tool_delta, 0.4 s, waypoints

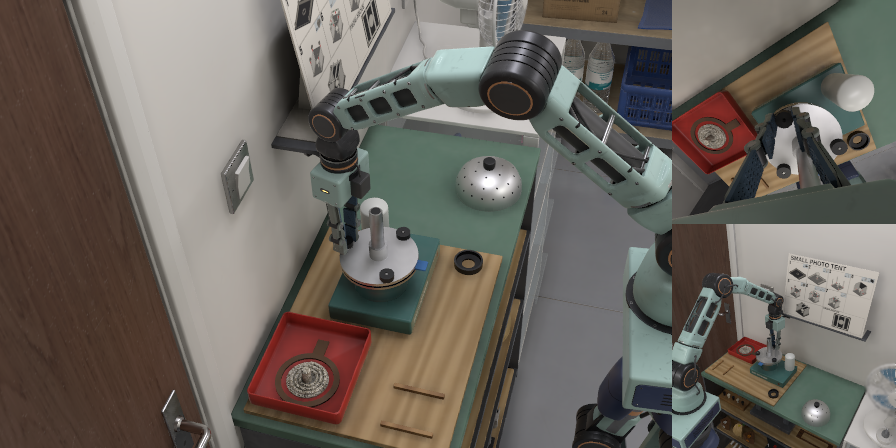R -80 1180 1167, -2 100 1, 55 0 84, 26. Base. Camera 2188, -6 70 71, 100 8 0

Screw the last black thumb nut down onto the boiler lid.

R500500505500500570474
